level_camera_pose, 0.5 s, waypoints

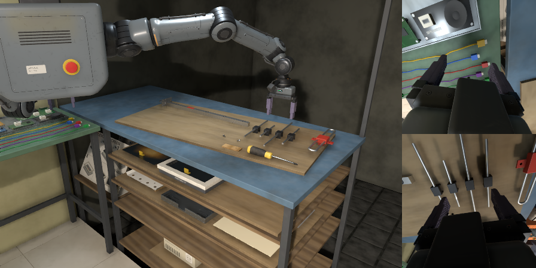R 343 447 1329, 1 100 0, 82 0 -57, 94. L -699 477 1554, 0 100 0, 93 0 37, 94. Base. Camera 568, 0 38 93, 100 0 0
R586612582501600500582500443094 L325619639500600500593500537094 B500500500

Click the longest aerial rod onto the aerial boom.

R586612581501600500582499443054
